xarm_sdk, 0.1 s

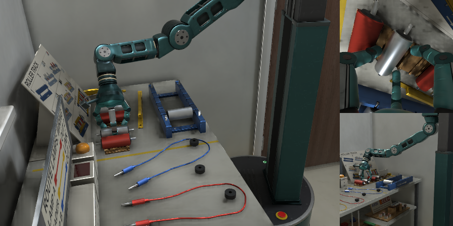R 561 306 42, 0 0 -100, 27 -96 0, 60, tips 0 -39 153, 33 19 153, -33 19 153. Base. Camera 277 1278 603, 8 -88 -46, -100 -7 -5
arm.set_servo_cartesian([560.6, 306.3, 42.1, 179.9, 0.0, 15.9])
arm.set_gripper_position(346)
arm.move_thumb(0.0, -38.5, 152.6)
arm.move_index(33.1, 19.1, 152.7)
arm.move_middle(-33.3, 19.2, 152.5)
base.move(0.0, 0.0, 0.0)

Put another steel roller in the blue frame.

arm.set_servo_cartesian([560.8, 306.5, 35.3, 179.9, -0.1, 15.9])
arm.set_gripper_position(326)
arm.move_thumb(0.0, -36.5, 152.1)
arm.move_index(30.1, 17.6, 152.2)
arm.move_middle(-30.3, 17.7, 152.1)
